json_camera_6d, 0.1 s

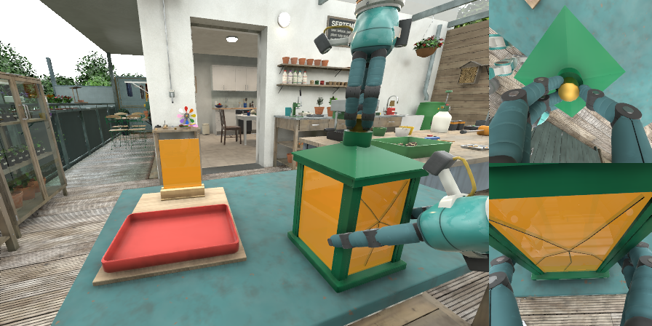R 210 106 328, -27 34 90, 94 -10 32, 126, tips 0 -79 143, 12 73 146, -12 70 147. L 188 -72 338, 0 96 29, 53 -24 81, 17, tips 0 18 144, 12 -17 146, -12 -17 146. Base. Head 29 16. Camera 279, 0 -96 -28
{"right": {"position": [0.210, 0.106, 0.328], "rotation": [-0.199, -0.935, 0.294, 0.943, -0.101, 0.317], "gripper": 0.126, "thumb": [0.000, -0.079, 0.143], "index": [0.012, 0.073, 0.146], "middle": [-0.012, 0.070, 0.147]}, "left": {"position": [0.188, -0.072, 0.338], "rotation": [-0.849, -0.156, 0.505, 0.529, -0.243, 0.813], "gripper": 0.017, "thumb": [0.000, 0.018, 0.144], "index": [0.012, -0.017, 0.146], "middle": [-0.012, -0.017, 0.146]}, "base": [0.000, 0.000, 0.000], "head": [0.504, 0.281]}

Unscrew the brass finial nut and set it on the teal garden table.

{"right": {"position": [0.210, 0.106, 0.328], "rotation": [-0.199, -0.935, 0.295, 0.943, -0.100, 0.318], "gripper": 0.119, "thumb": [0.000, -0.071, 0.147], "index": [0.012, 0.064, 0.149], "middle": [-0.012, 0.062, 0.150]}, "left": {"position": [0.188, -0.074, 0.336], "rotation": [-0.998, -0.024, 0.060, 0.064, -0.288, 0.955], "gripper": 0.002, "thumb": [0.000, -0.003, 0.135], "index": [0.012, -0.001, 0.140], "middle": [-0.012, 0.000, 0.139]}, "base": [0.000, 0.000, 0.000], "head": [0.504, 0.281]}
